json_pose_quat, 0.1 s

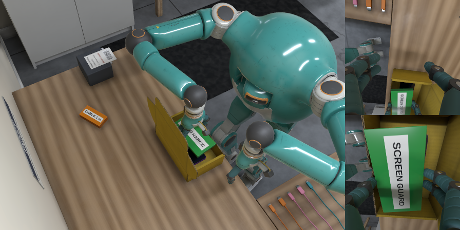R 406 -40 81, -2 1 -100, 99 -11 -2, 80, tips 0 -54 144, 12 43 147, -12 43 147. L 420 195 164, 1 0 -100, 99 -12 1, 78, tips 0 48 146, 12 -47 146, -12 -47 147. Base. Camera 905 369 1199, -38 -39 -84, -74 67 2
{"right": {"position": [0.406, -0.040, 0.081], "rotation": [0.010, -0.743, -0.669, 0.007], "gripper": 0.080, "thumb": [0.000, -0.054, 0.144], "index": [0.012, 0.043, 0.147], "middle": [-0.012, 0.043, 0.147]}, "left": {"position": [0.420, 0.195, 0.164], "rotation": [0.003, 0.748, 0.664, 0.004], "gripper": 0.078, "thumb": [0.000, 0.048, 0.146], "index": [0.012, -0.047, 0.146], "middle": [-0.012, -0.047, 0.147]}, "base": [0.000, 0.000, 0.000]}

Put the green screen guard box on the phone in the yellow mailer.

{"right": {"position": [0.411, -0.041, 0.063], "rotation": [0.007, -0.744, -0.668, 0.006], "gripper": 0.066, "thumb": [0.000, -0.036, 0.145], "index": [0.012, 0.033, 0.146], "middle": [-0.012, 0.034, 0.146]}, "left": {"position": [0.421, 0.195, 0.163], "rotation": [0.002, 0.748, 0.664, 0.003], "gripper": 0.079, "index": [0.012, -0.046, 0.146], "middle": [-0.012, -0.048, 0.147]}}
